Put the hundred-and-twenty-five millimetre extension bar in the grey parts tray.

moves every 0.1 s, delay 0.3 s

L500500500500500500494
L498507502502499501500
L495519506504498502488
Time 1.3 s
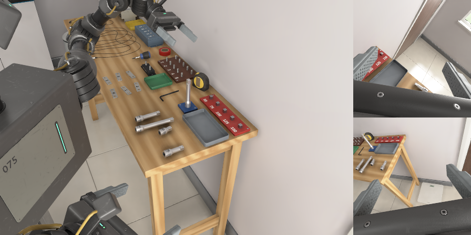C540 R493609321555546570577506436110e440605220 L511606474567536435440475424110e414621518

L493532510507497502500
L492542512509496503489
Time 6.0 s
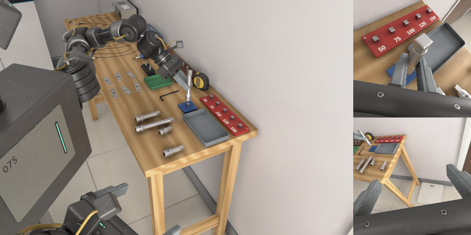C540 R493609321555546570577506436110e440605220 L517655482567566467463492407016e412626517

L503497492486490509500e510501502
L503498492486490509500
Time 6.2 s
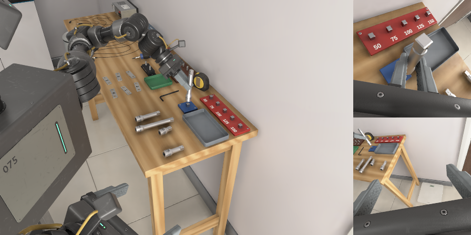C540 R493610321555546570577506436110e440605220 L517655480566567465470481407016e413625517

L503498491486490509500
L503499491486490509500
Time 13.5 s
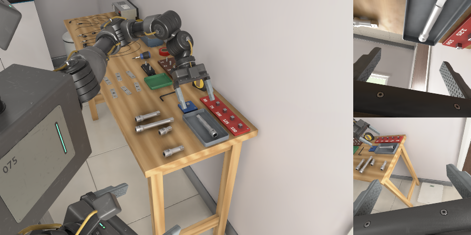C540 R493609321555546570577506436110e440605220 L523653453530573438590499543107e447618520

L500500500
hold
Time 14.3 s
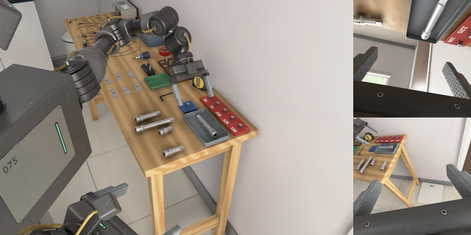C540 R493609321555546570577506436110e440605220 L521650454530573438590500543110e446618520

hold
hold
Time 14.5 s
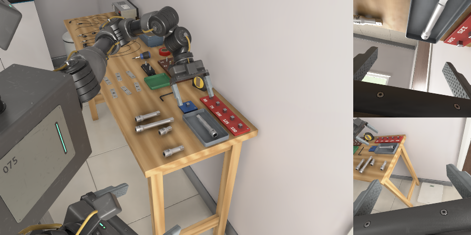C540 R493609321555546570577506436110e440605220 L521650454530573438590500543110e446618520

done
